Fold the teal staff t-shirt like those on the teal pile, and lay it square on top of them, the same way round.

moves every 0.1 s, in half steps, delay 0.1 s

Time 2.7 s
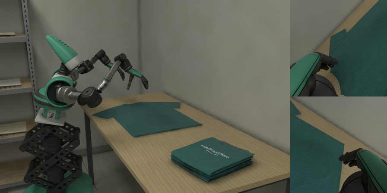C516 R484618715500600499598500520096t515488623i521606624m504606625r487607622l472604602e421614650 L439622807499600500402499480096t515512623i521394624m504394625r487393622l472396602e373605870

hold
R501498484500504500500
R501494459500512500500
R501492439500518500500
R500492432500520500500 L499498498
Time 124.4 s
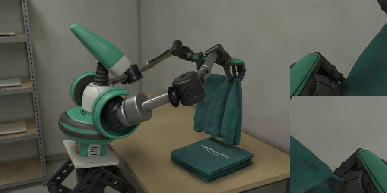C516 R605580590534592520569462562001t521535624i521553627m504549626r488547622l473549610e535566492 L580581634534592520410538479002t511467624i521451625m502449627r488452622l473451610e480585663

R552500502506500495500 L546500500505498494500
R551502504505500494500 L544502501505498494500e517494476
R549500505505500494500 L543502500505500494500e516494478
R545502506506500495500 L541502501505500494500e513496477
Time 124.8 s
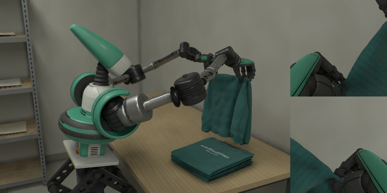C516 R618580591538590523567456560001t521535623i521553627m504549626r488547622l473549610e538568497 L591581634537590524412542479002t511467624i521450625m502449627r488452622l473451610e485584656

R542500505506500495500 L538502503504498495500
R539500505505500494500 L535502503504498495500
R536506505 L532506503504500495500
R536502507505500496500 L531504504504500495500
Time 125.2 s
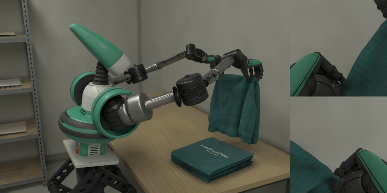C516 R627581592540588527565452559001t521535623i521553627m504549626r488547622l473549610e539570502 L599582634540588527413545480002t511467624i521450625m502449627r488452622l473451610e488583651

R532502505505500496500 L528504504504500495500
R526502505 L524502504
R521500504502500496500 L520500502503500498500
R518500506502500496500 L515500503502498496500
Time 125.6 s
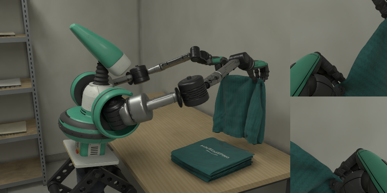C516 R634582593542586528564450558001t521535623i521553627m504549626r488547622l473549610e541572507 L605583636542586528414548481002t511467624i521450625m502449627r488452622l473451610e490583647

R515500503 L512500503
R514500502502500499500 L512500503
R512500503503500498500 L510500500502500499500
R510500503 L507500499
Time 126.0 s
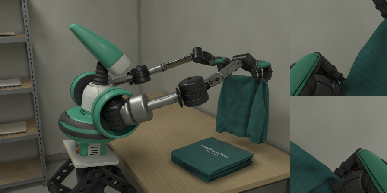C516 R637582594543585530564448557001t521535623i521553627m504549626r488547622l473549610e542573510 L608583636543586529415549480002t511467624i521450625m502449627r488452622l473451610e491583644

R506498501 L504498502502500499500
R504498502 L504498502
hold
hold
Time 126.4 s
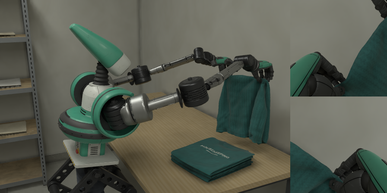C516 R639583595543585530563447557001t521535623i521553627m504549626r488547622l473549610e542574511 L610583636543585530415550481002t511467624i521450625m502449627r488452622l473451610e492583643

hold
hold
hold
hold
L498498501
